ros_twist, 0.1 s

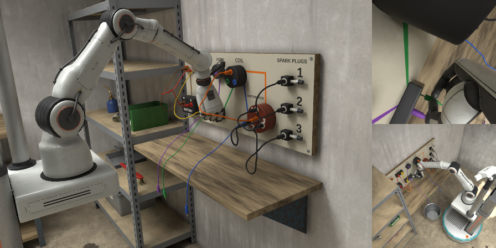R 769 216 935, 28 68 -67, 1 -70 -71, 0, tips 25 53 155, 27 78 157, 9 64 89, -14 62 79, -32 60 72. Base. Camera -118 -1049 1315, 49 83 -26, 85 -52 -7

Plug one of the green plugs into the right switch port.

twist: {linear: {x: 0.018, y: 0.003, z: 0.000}, angular: {x: 0.00, y: 0.00, z: 0.00}}
gripper: {position: 0.000}
thumb: {thumb_x: 0.000, thumb_y: 0.000, thumb_z: 0.000}
index: {index_x: 0.000, index_y: 0.000, index_z: 0.000}
middle: {middle_x: 0.000, middle_y: 0.000, middle_z: 0.000}
ring: {ring_x: 0.000, ring_y: 0.000, ring_z: 0.000}
little: {little_x: 0.000, little_y: 0.000, little_z: 0.000}
cmd_vel: {linear: {x: 0.000, y: 0.000}, angular: {z: 0.00}}
